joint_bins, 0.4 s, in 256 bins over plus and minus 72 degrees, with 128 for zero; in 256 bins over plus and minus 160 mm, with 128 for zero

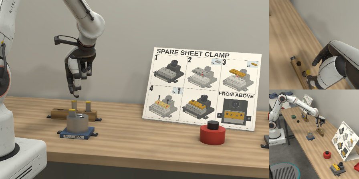R joints 9 24 103 36 42 -91, 675 18 113, -2 0 -100, 79 61 -2, 21, tips 22 37 177, 22 96 178, 9 62 105, -14 57 93, -30 55 84. Torso joints 552. Camera -762 -576 479, 95 24 -23, 25 -97 2

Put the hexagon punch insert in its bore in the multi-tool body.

128 130 128 131 126 126 39 128 128 128 128 128 128 128 128 128 128 128 128 128 128 128 128
